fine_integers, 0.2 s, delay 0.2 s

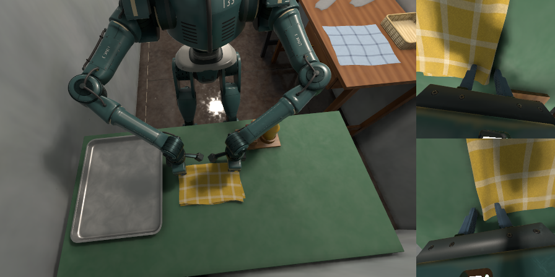R 477 -159 13, 5 1 -100, 100 7 5, 40. L 486 52 13, 3 0 -100, -99 10 -3, 39. Base. Camera 714 -54 796, -42 2 -91, 11 99 -2
47743,-15936,1341,21258,22732,556,4032,48609,5167,1319,-20942,23062,-344,3938,0,0,0

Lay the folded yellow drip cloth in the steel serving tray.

47787,-15846,1042,21218,22884,507,31,48642,5043,933,-20971,23095,-221,44,4,14,0
